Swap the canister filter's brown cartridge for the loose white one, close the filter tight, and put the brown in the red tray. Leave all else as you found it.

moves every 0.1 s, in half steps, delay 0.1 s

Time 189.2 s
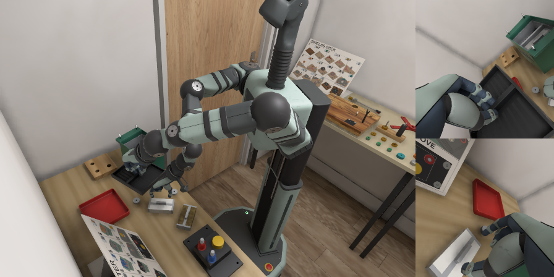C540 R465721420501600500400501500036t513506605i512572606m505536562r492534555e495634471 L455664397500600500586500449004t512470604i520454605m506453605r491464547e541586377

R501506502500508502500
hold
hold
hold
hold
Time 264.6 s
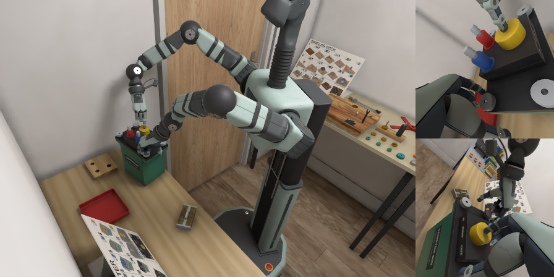C540 R442678484499600495526495403045t513500605i513579606m506537562r492534555e489599527 L453691447500600500600500497045t512500605i512421605m506463562r491466555e513600405

L524502520
L535500523
L538500514
L534502494i500504501
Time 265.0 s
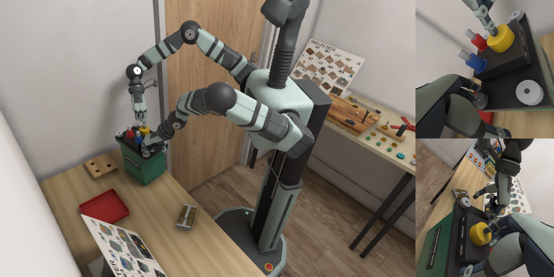C540 R442679484499600495526495404045t513500605i513579606m506537562r492534555e489599527 L458691450499600500600501497047t512500605i512418604m506463562r491466555e514599407

L529502474i500506502
L514502462i499507501
Ri502483501 L491502454
Ri502483500 L472502462
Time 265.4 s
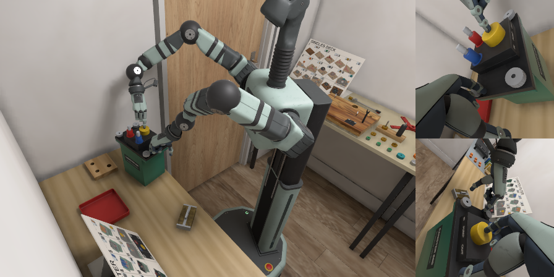C540 R442679485499600495526495403046t513500605i512580605m506537562r492534555e488599527 L464691447500600500600500497044t512500605i515424606m506463562r491466555e516597404

L461502484i498497500
Ri503485500 L455502505i498494500e486518505
L456502528i499493499
Ri502487501 L467500531i500495499
